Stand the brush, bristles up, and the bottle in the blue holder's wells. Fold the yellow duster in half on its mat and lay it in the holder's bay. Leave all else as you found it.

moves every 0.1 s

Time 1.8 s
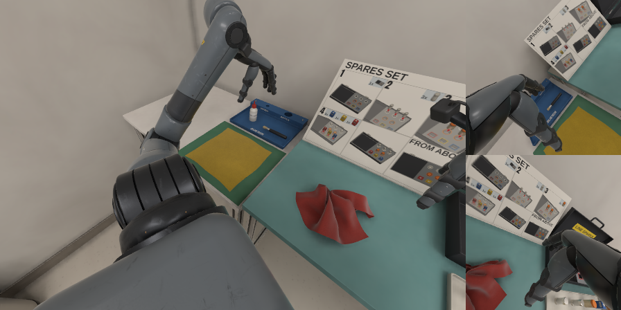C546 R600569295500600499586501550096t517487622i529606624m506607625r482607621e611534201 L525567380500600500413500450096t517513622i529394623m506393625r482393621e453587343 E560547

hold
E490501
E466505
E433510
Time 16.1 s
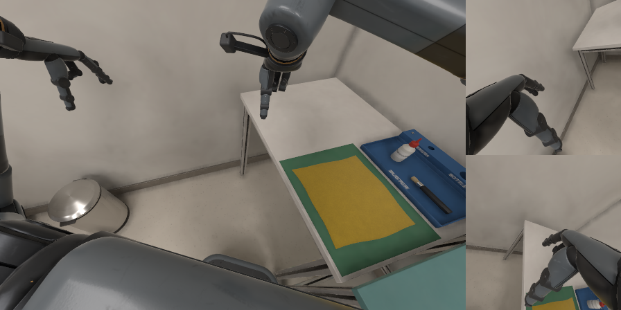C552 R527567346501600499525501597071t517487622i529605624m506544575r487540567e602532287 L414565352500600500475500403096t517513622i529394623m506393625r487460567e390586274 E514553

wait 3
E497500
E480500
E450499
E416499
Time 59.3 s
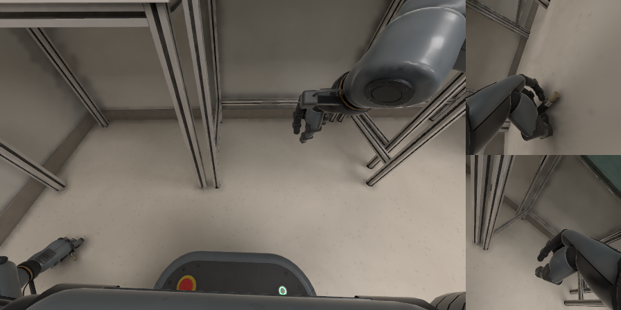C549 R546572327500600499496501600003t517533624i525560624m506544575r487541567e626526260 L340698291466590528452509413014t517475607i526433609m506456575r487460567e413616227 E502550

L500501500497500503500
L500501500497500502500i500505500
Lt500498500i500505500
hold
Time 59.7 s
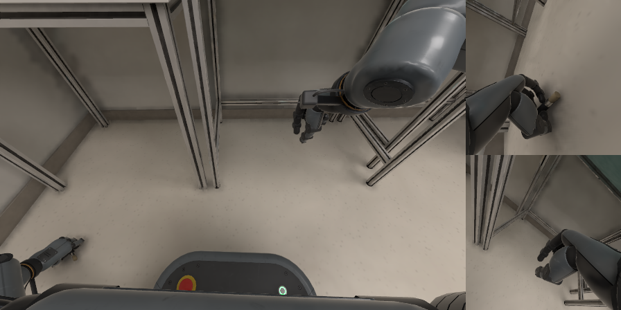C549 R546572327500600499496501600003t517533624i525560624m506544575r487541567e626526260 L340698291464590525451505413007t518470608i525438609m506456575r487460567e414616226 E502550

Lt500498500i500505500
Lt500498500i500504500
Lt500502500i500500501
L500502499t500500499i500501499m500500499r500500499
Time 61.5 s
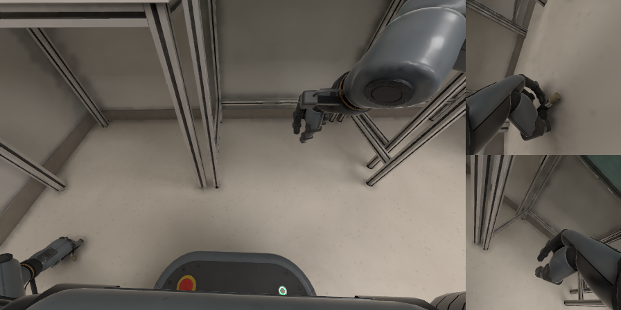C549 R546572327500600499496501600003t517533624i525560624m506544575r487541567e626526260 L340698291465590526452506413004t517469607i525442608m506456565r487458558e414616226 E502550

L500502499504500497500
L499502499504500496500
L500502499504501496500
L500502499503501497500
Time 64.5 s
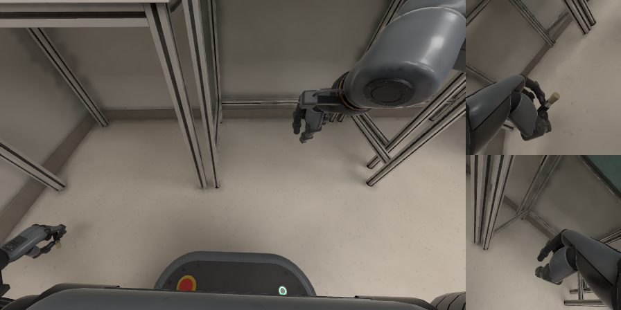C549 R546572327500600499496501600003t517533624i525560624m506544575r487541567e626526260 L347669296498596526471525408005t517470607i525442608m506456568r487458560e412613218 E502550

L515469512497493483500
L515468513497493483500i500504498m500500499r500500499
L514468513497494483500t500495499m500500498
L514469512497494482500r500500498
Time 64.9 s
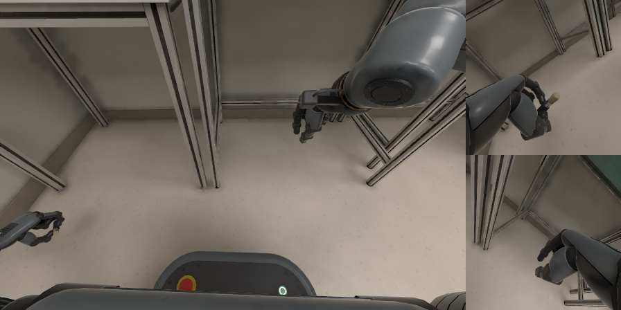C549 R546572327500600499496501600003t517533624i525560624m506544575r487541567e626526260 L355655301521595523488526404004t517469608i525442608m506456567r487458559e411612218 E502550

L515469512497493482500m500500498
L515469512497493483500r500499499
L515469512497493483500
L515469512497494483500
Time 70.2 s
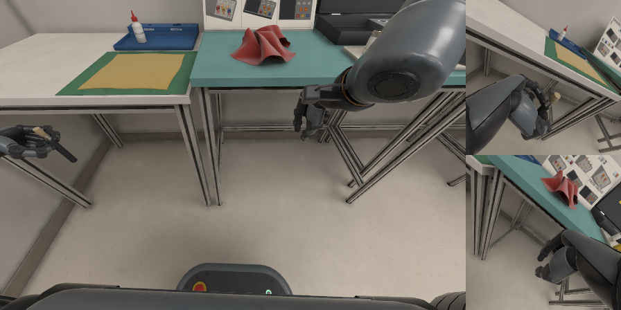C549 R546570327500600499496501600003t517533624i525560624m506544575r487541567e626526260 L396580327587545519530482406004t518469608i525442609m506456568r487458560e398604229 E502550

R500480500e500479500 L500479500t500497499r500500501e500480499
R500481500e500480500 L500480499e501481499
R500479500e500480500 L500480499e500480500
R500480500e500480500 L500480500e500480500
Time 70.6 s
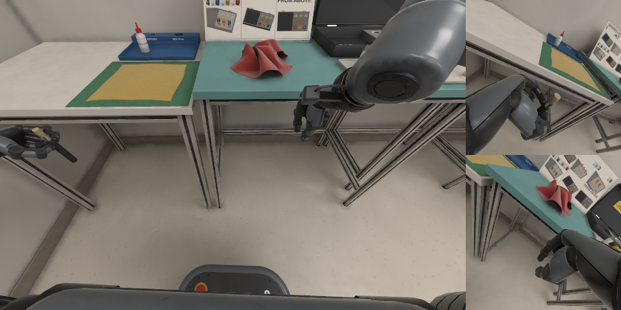C549 R546570327500600499496501600003t517533624i525560624m506544575r487541567e626526260 L396580327587545519530482406004t517469608i525442609m506456568r487458561e398605228 E502550

R500480500e500480500 L500480500e500480500
R500479500e500480500 L500479500e500480500
R500480500e500480500 L501480500e500480500
R500481499e500480500 L500481500e501480500
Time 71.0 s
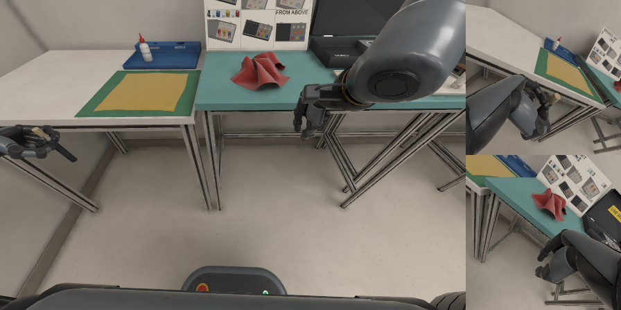C549 R546570327500600499496501600003t517533624i525560624m506544575r487541567e626526260 L396580327587545519530482406004t517469608i525442609m506456568r487458561e398604228 E502550

R500479499e500479500 L500480500e501479500
R500478500e500478500 L500478500e500478500
R500478500e500478500 L500477500e499478500
R500479500e500479500 L500479500e500479500
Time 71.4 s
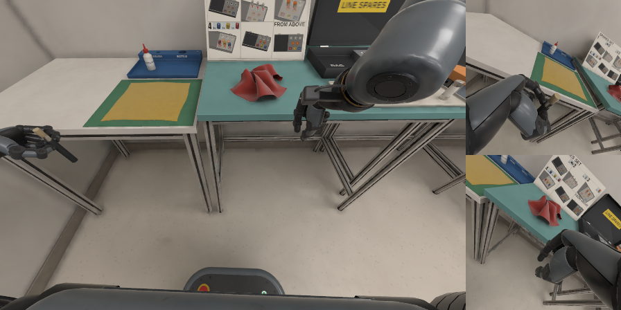C549 R546570327500600499496501600003t517533624i525560624m506544575r487541567e626526260 L396580327587545519530482406004t517469608i525442609m506456568r487458561e398605228 E502550

R500479500e500479500 L500479500e500479500
R500479500e500479500 L500478500e500479500
R500479500e500479500 L500479500e500479500
R500481500e500480500 L500481500e501480499
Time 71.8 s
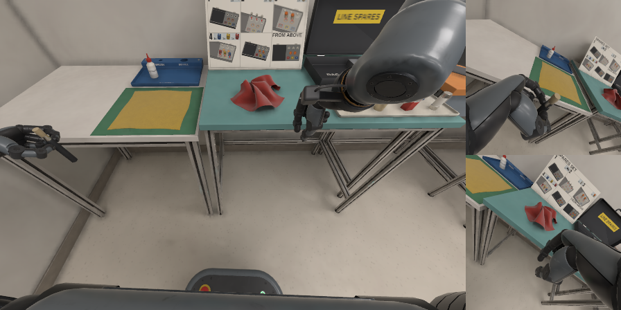C549 R546570327500600499496501600003t517533624i525560624m506544575r487541567e626526260 L396580327587545519530482406004t517469608i525442609m506456568r487458561e398605229 E502550

R500483500e500480500 L500484500e502481498
R500487500e500482500 L500487500e502483498
R500490500e500488500 L500490500e501488499
R501493500e500493499 L500493500e501494500
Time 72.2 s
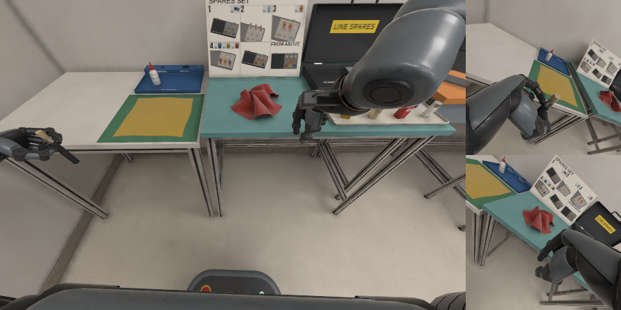C549 R546572327500600499496501600003t517533624i525560624m506544575r487541567e626526260 L396582327587545519530482406004t517469608i525442609m506456568r487458561e399605228 E502550

R501496500 L500496500
hold
R500499500
hold
hold
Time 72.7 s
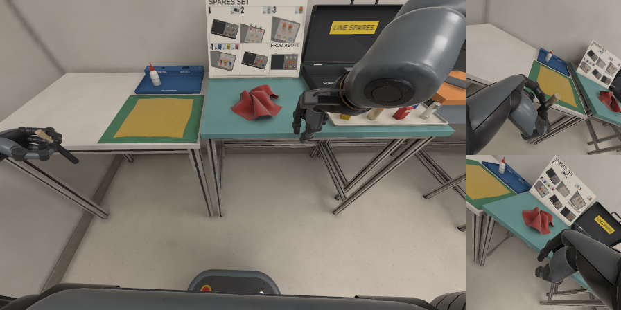C549 R546572327500600499496501600003t517533624i525560624m506544575r487541567e626526260 L396582327587545519530482406004t517469608i525442609m506456568r487458561e399605228 E502550

R500499500 L501498500
R500494500e500494500 L501493500e500494499
R500486500e500486500 L500486500e500485499
R500479500e500480500 L500479499e500480500
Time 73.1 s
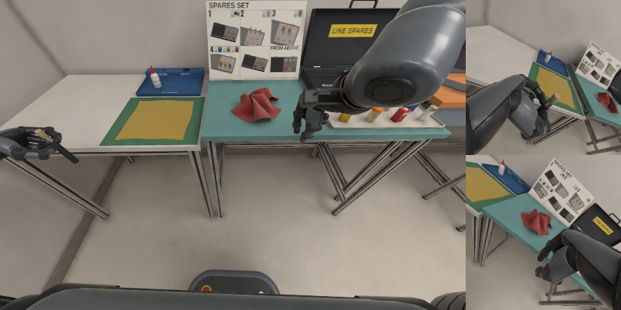C549 R546571327500600499496501600003t517533624i525560624m506544575r487541567e626527260 L396582327587545519530482406004t517469608i525442609m506456568r487458561e399606228 E502550

R500475499e500479500 L500475499e499478501
R500474500e500479500 L500474500e498478501
R500479500e500480500 L500479500e499480500
R500481500e500481500 L500481500e500481500
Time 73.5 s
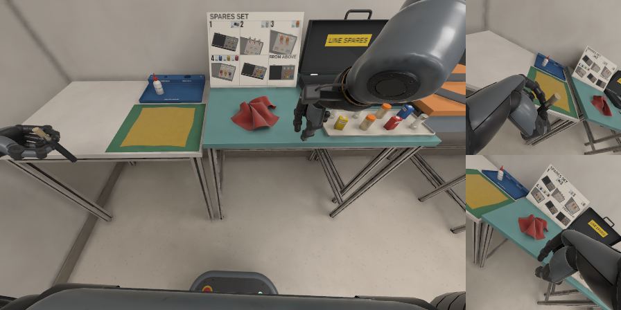C549 R546570327500600499496501600003t517533624i525560624m506544575r487541567e626527260 L396580327587545519530482406004t517469608i525442609m506456568r487458561e398605228 E502550

R500485500e500481500 L500485500e502482499
Re500487500 Le503488499
L500499500
R500500500
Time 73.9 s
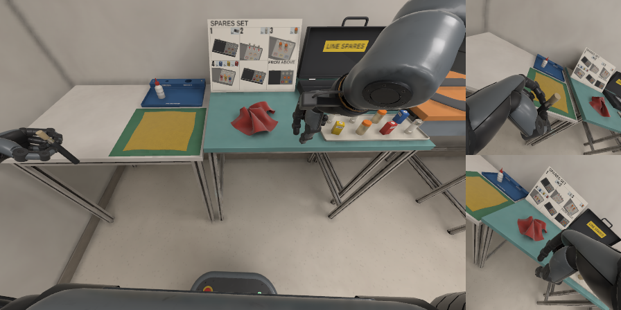C549 R546572327500600499496501600003t517533624i525560624m506544575r487541567e626526260 L396582327587545519530482406004t517469608i525442609m506456568r487458561e399605228 E502550

hold
hold
hold
B500500505
B500500516
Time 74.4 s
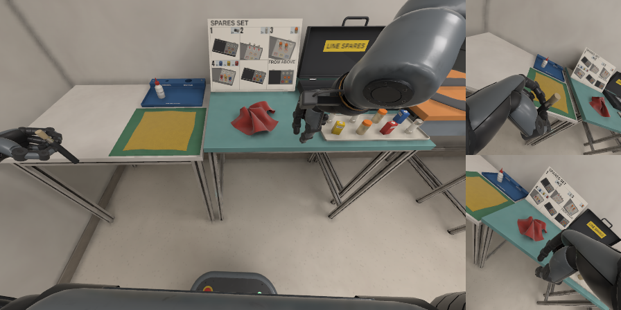C549 R546572327500600499496501600003t517533624i525560624m506544575r487541567e626526260 L396582327587545519530482406004t517469608i525442609m506456568r487458561e399605228 E502550

B500500530
L498500499500499500500 B500500541
R498499500 B500500551
B500500559
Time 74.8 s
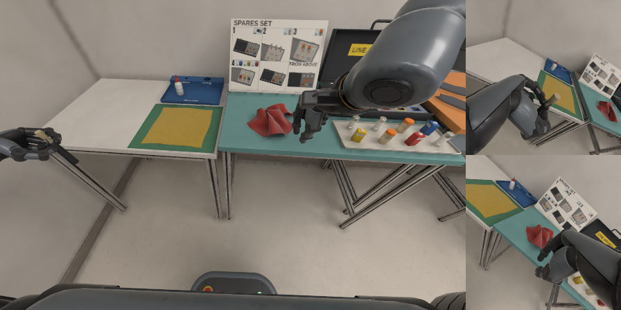C549 R546572327500600499496501600003t517533624i525560624m506544575r487541567e626526260 L396582327587545520531482407004t517469608i525442609m506456568r487458561e399605228 E502550

B500500566
L500500499 B500500571
B500500575
R499500500 B500500576
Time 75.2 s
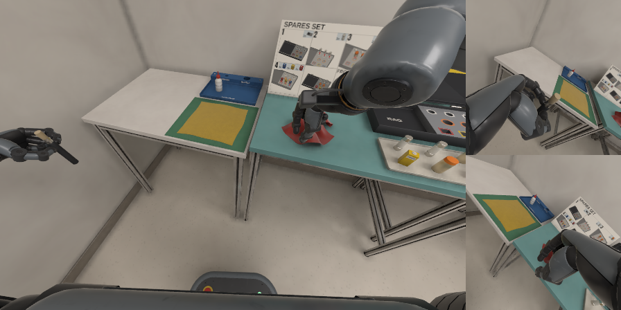C549 R546572327500600499496501600003t517533624i525560624m506544575r487541567e626526260 L396582327587545520531482407004t517469608i525442609m506456568r487458561e399605228 E502550

B500500576
B500500573
B500500568
B500500562
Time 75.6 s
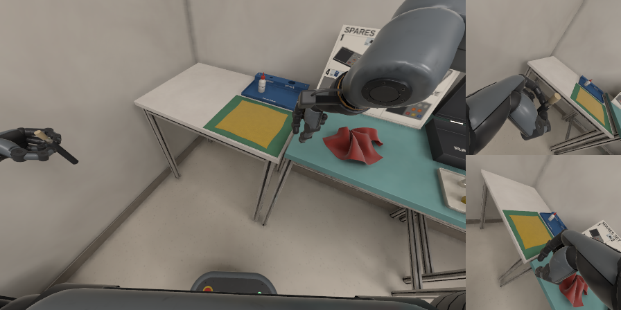C549 R546572327500600499497501600003t517533624i525560624m506544575r487541567e626526260 L396582327587545520531482407004t517469608i525442609m506456568r487458561e399605228 E502550

L500499500 B500500554
R501500500 B500500544
B500500532
R502500499 L502500501 B500500521
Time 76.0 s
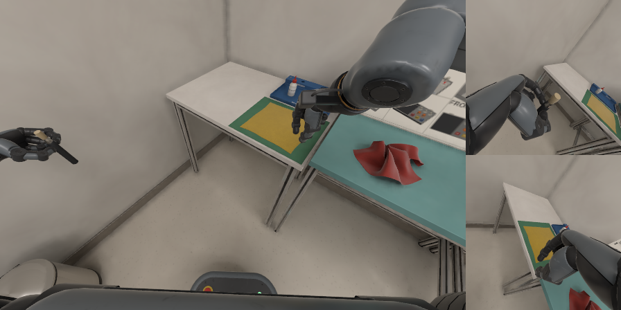C549 R546572327501600499496501600003t517533624i525560624m506544575r487541567e626526260 L396582327587545520531482407004t517469608i525442609m506456568r487458561e399605228 E502550

B500500509
B505500497
B514500485
B526499473
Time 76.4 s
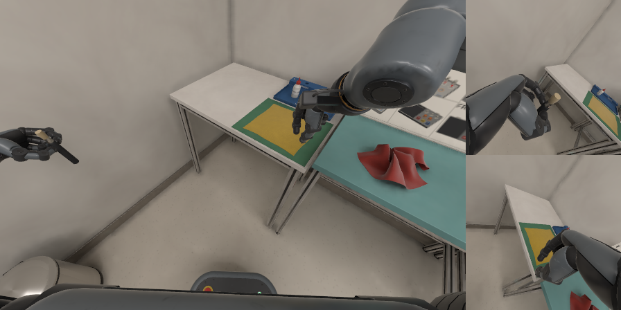C549 R546571327501600500496500600003t517533624i525560624m506544575r487541567e626526261 L396582328587545520531483406004t517469608i525442609m506456568r487458561e399605229 E502550

L502501505499501500500 B537499462
R502501503 B547498453
B555497446
B560497441
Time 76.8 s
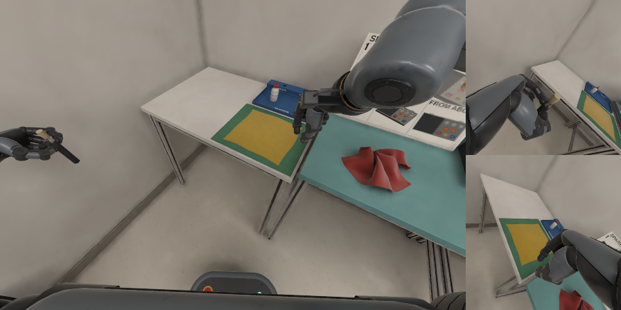C549 R546571327501600500496500600003t517533624i525560624m506544575r487541567e626526260 L397582328587545519530482406004t517469608i525442609m506456568r487458561e399605229 E502550

R502501501 B563497440
B564496439
B562496439
B558497445
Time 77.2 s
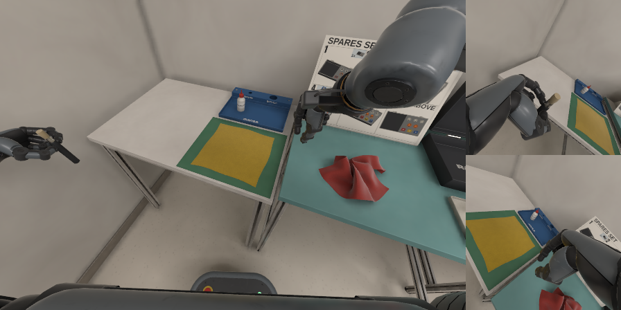C550 R546572327500600499496501600003t517533624i525560624m506544575r487541567e626526259 L397582327587545519530482406004t517469608i525442609m506456568r487458561e399605228 E502550

B551497452
B544498459
B534499468
R499499498 B523499480
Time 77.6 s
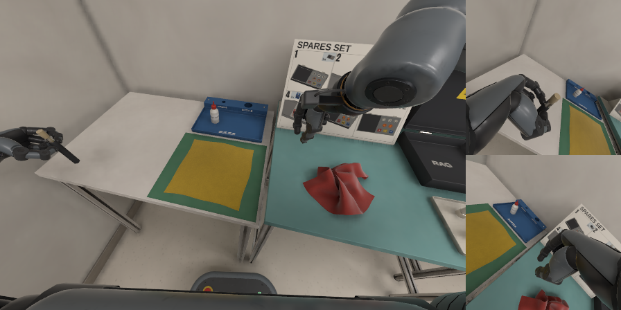C550 R546572327500600499496501600003t517533624i525560624m506544575r487541567e626526258 L397582327587545519530482406004t517469608i525442609m506456568r487458561e399605227 E502550

L499499497 B511499490
hold
hold
L499499498
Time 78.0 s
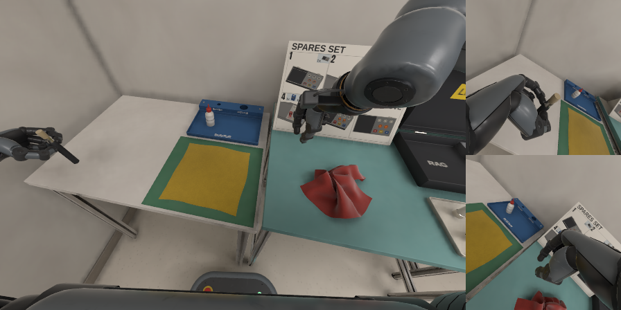C549 R546571327500600499496501600003t517533624i525560624m506544575r487541567e626526260 L396582327587545519530482406004t517469608i525442609m506456568r487458561e399605228 E502550

hold
R500501502
hold
hold
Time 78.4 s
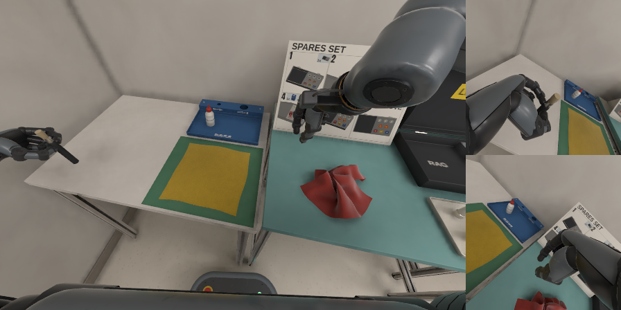C549 R546572327500600499496501600003t517533624i525560624m506544575r487541567e626526260 L396582327587545519530482406004t517469608i525442609m506456568r487458561e399605228 E502550

L500500500
hold
B500500500
Rt500497501i500504502m500500502
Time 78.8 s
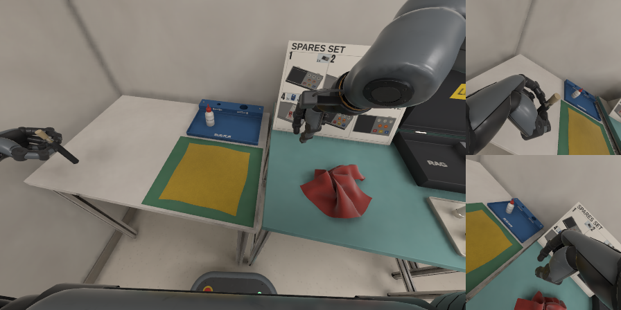C549 R546572327500600499496501600003t517533624i525560624m506544575r487541567e626526260 L396582327587545519530482406004t517469608i525442609m506456568r487458561e399605228 E502550

Rt499486502i501517503m500502515
Rt500470502i503532502m500517536
Rt500463498i503534498m500548544
Rt501469496i503526496m500558531
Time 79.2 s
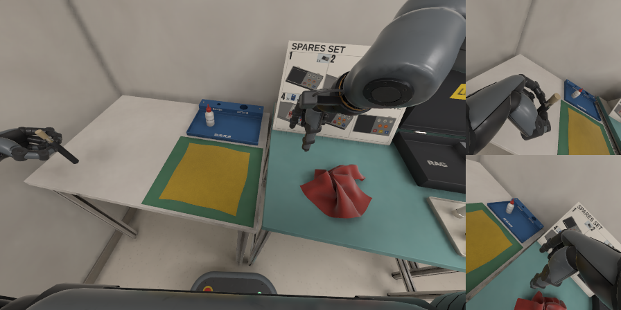C549 R546572327500600499496501600056t517505626i528592627m506562613r487541567e626526260 L396582327587545519530482406004t517469608i525442609m506456568r487458561e399605228 E502550

Ri501514496m500539511
Rm500520500
Rm500508499
Rm500505500
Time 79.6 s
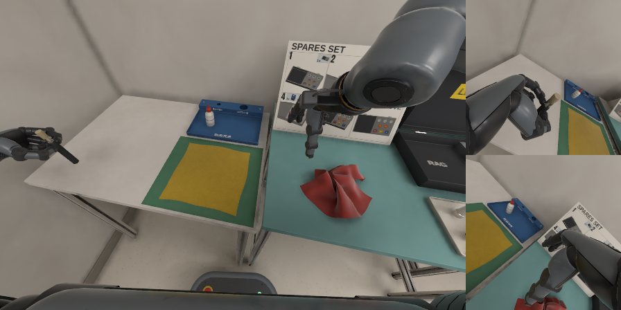C549 R546572327500600499496501600096t517488622i529604624m506605624r487541567e626526260 L396582327587545519530482406004t517469608i525442609m506456568r487458561e399605228 E502550

hold
hold
hold
R498500503500501501500t500508502i500499501m500498500 L503500505
R496501508501503502500t500514502i499493501m500492500 L506500511
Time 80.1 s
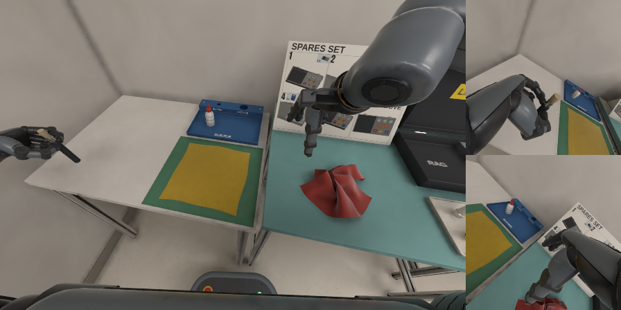C549 R545572328499600500498500600096t517492623i529603625m506606625r487541567e626526261 L397582329587545519530482406004t517469608i525442609m506456568r487458561e399605229 E502550

R494502514501505503500t500516501i499488500m500488500 L511500520
R492502520501506504500i499489500m500488500 L515500528
R489503525502508506500t500503500i500496500m500489500 L520499536
R487503529503509507500t500502500i500496500m500495500 L523500542
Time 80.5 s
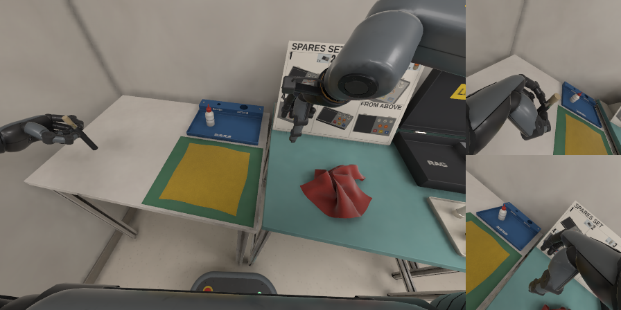C549 R541573338492600502509498600070t517504624i528591625m506590625r487541567e623528269 L405582342587545519529482406004t517469608i525442609m506456568r487458561e397604236 E502550

R486503530503510507500t500502500i500499500m500501500 L524500544
R486503530503510507500t500507500i500498500m500501500r500500499 L524500543t502497499
R486503530503510507500t499500500i500499500m500498500r500499500 L524500543
R486503530503510507500t500503500i500498500 L524499543500500500500t502496499i500504498m500500499r500500499
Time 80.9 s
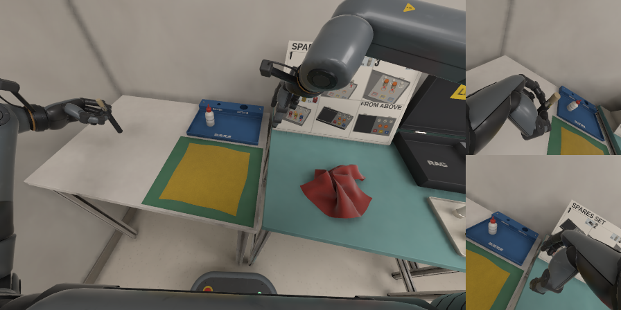C549 R534574351483598508524496597065t517508624i527589625m506590625r487540567e618530281 L416582361587545518529482406004t518469608i525442609m506456568r487458561e395602250 E502550

R487503529503510507500t500497500i500499500 L524499544t501496498m500500498r500500498
R487504529503510507500m500499500 L525500543
R488504528503509506500r500501500 L527501542m500500498
R489503527503508506500e486503516 L529502540r500499499
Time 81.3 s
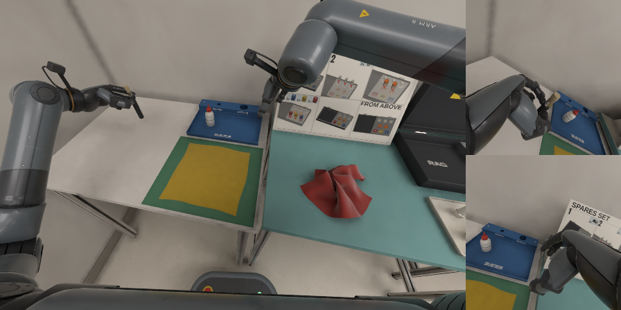C549 R529576364475596514538496592066t517506624i527588625m506589625r487540567e611533290 L427583380587545517528481406004t518469608i525442609m506456566r487458559e397598265 E502550

R490503526503507506500e486501514 L531503538
R491504525503506505500e487504513 L532503537
R491504525503506505500 L533503537
R491505525502506505500 L534504537
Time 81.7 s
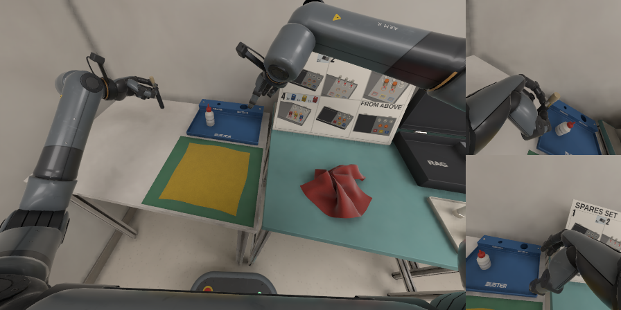C549 R524577376469593521547496588066t517506624i527588625m506588625r487541567e605535297 L441584397587545517528482406004t518469608i525442609m506456565r487457558e403596280 E502550

R491505525502506505500 L535504536
R491504524502506505500 L535504536
R491504524503506505500 L534505536500500500500
R491504524503506505500 L534505535
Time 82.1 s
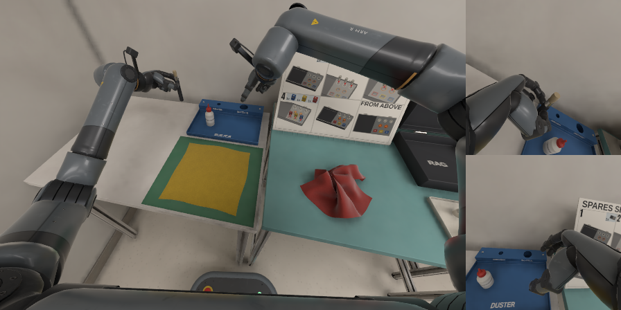C549 R520580388464590527555497583066t517506624i527588625m506588625r487541567e598537302 L456586412588545517528481406004t518469608i525442609m506456565r487457558e414592294 E502550

R492504525502506505500 L534506532
R491504524502506505500 L534507529
R492504521503505505500 L533510524
R493503518502504504500 L532512520
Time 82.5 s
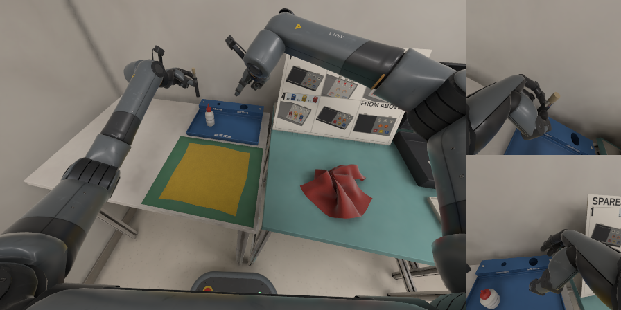C549 R516582398460586532562500578066t517506624i527588625m506588625r487541567e591540307 L471590424587545517528482406004t518469608i525442609m506456565r487457558e426586304 E502550

R496501513501503503500 L532513517
R497500507501502502500 L531512515
R499500503 L528512512
L524511509
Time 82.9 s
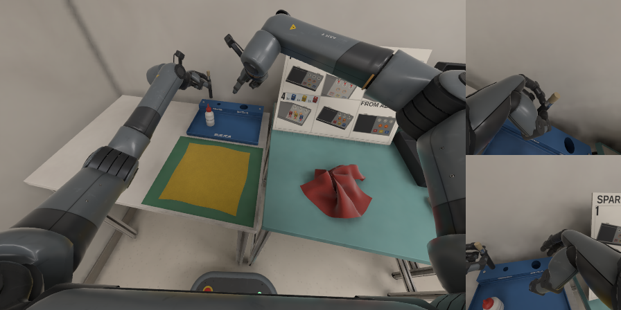C549 R515582401459585534564501577066t517506624i527588625m506588625r487541567e587541308 L484595430587545517528482406004t518469608i525442609m506456565r487457558e436583309 E502550

L519509507
L513506505t500496499
L508504502t500498499i500503498m500500501r500501501
L505502501m500500502
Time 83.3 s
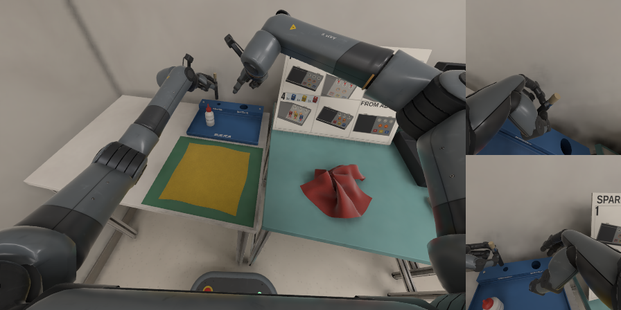C549 R515582401459585534564501577066t517506624i527588625m506588625r487541567e587541308 L489598432587545517528482406004t517470608i525442609m506456566r487458559e441581311 E502550

Lr500501502
Lt501497499i500502499m500500502
hold
hold
L500501499
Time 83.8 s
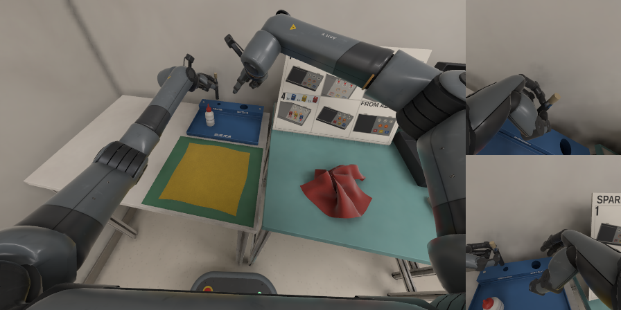C549 R515582401459585534564501577066t517506624i527588625m506588625r487541567e587541308 L489598432587545518528482406004t517470608i525442608m506456568r487459560e442581311 E502550

L501502498499500500500
L502503498498500499500
L502504497498500499500
L502506496498500499500
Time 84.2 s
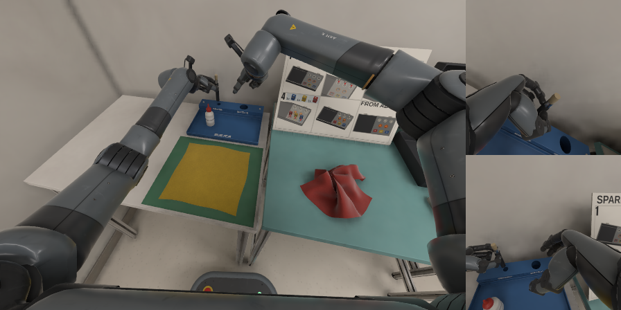C549 R515582401459585534564501577066t517506624i527588625m506588625r487541567e587541308 L490600431588545516528479406004t517470608i525442608m506456568r487459560e442582311 E502550

L502506497498500499500
L502505498
L501504499499500500500
L500503499
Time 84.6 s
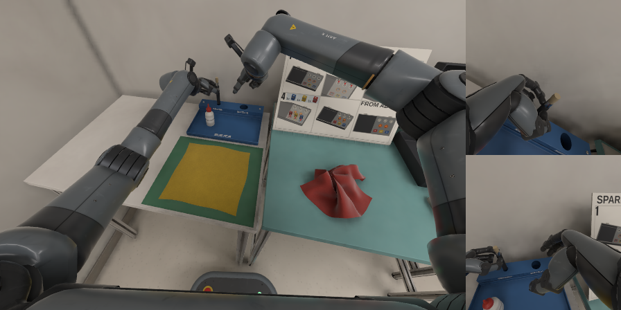C549 R515582401459585534564501577066t517506624i527588625m506588625r487541567e587541308 L490602431588545516528477407004t517470608i525442608m506456568r487459560e442583310 E502550

hold
hold
L500500500
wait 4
L501501500
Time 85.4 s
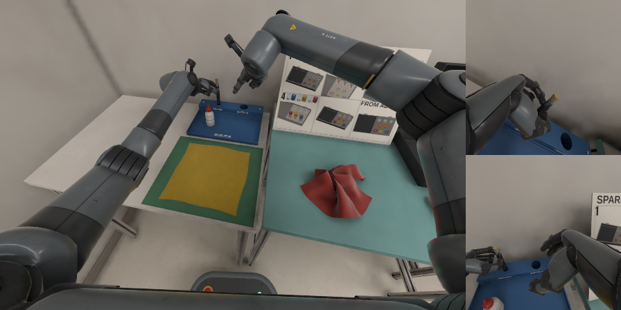C549 R515582401459585534564501577066t517506624i527588625m506588625r487541567e587541308 L491602430588545516528477407004t517470608i525442608m506456568r487459560e442583310 E502550

L501502500
L500502500
L500502500
L500502499
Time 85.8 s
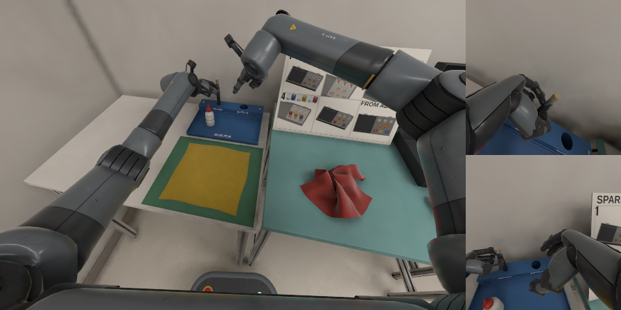C549 R515582401459585534564501577066t517506624i527588625m506588625r487541567e587541308 L491603430588545515528477407004t517470608i525442608m506456568r487459560e443583310 E502550

L500502499
L499502500
L500503500
L500503500
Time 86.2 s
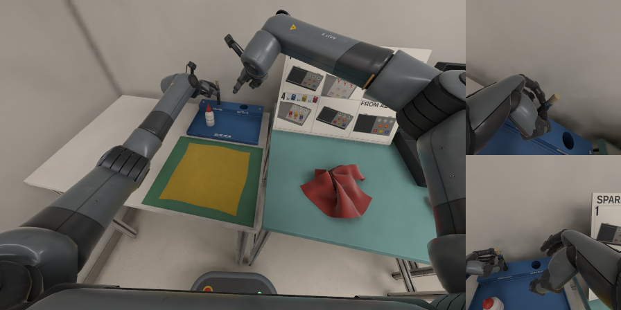C549 R515582401459585534564501577066t517506624i527588625m506588625r487541567e587541308 L491605430588545516528477407004t517470608i525442608m506456568r487459560e443583310 E502550

L500504500
L500504500
L500505500
L500505500
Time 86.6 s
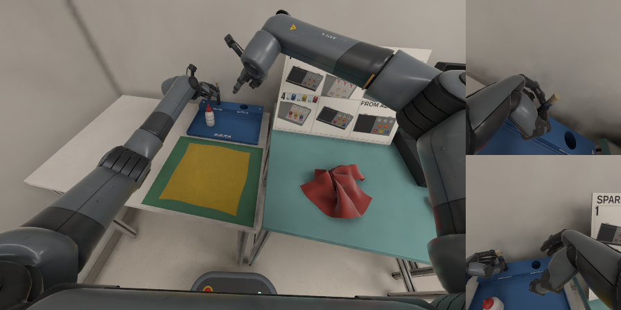C549 R515582401459585534564501577066t517506624i527588625m506588625r487541567e587541308 L491607430588545516528477407004t517470608i525442608m506456568r487459560e443583310 E502550

L500505500
L500505500
L500505499
L500504499
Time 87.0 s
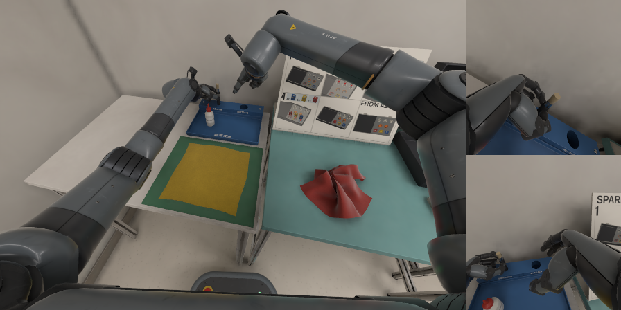C549 R515582401459585534564501577066t517506624i527588625m506588625r487541567e587541308 L491609430588545516528477407004t517470608i525442608m506456568r487459560e443584310 E502550

L501504500
L501505500
L500505500
L500505500
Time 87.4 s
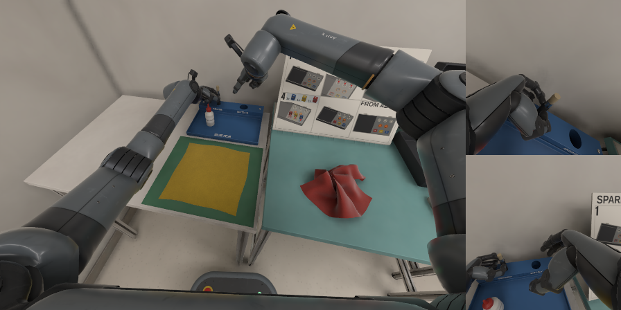C549 R515582401459585534564501577066t517506624i527588625m506588625r487541567e587541308 L491611431588545516528477407004t517470608i525442608m506456568r487459560e444584310 E502550

L500502500
L500500500
hold
L500500500
hold
